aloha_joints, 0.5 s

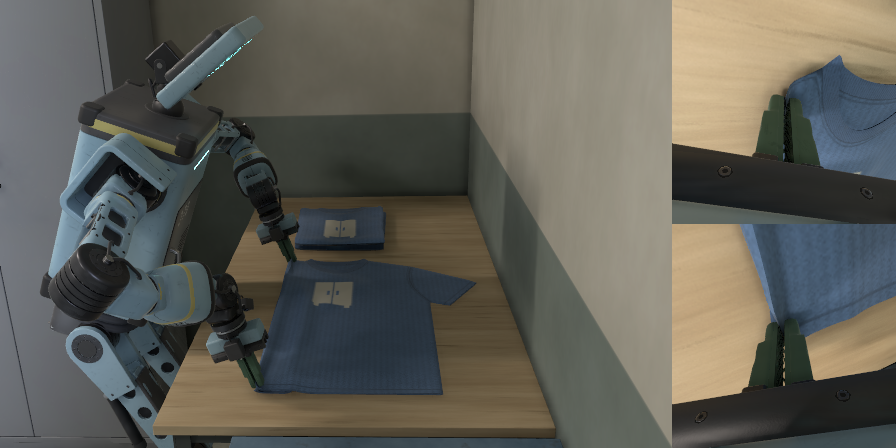R joints 67 86 -89 142 32 -60 -16, 298 -344 25, 33 0 -94, 94 -2 33, 4. L joints 66 76 -87 143 30 -70 -13, 311 295 25, 35 0 -94, 94 -2 35, 4. Torso joints 456. Base. Camera 529 -1630 831, -4 94 -34, 100 3 -3
[1.153, 1.323, -1.525, 2.495, 0.517, -1.221, -0.223, 0.03, 1.164, 1.498, -1.559, 2.475, 0.561, -1.055, -0.280, 0.03, 0.456, 0.000, 0.000, 0.000]

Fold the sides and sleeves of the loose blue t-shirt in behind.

[1.170, 1.331, -1.514, 2.510, 0.574, -1.240, -0.240, 0.28, 1.173, 1.509, -1.549, 2.490, 0.608, -1.074, -0.296, 0.28, 0.456, 0.000, 0.000, 0.000]
